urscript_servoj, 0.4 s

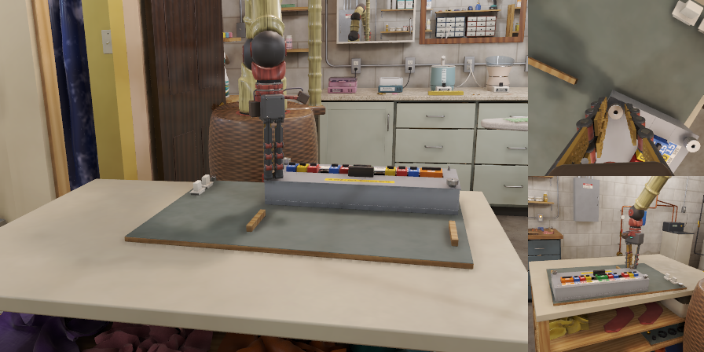R joints 6 16 34 90 0 39 79, 587 -55 98, 0 0 -100, -100 -9 0, 29. Torso joints 277. Camera 1852 -234 410, -96 12 -25, 13 99 -3
servoj([0.1007, 0.2847, 0.5968, 1.5775, 0.0036, 0.6791, 1.3785])
rq_move(199)
set_torso([0.277])

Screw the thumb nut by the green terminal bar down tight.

servoj([0.0979, 0.2856, 0.5971, 1.5760, -0.0012, 0.6797, 0.3851])
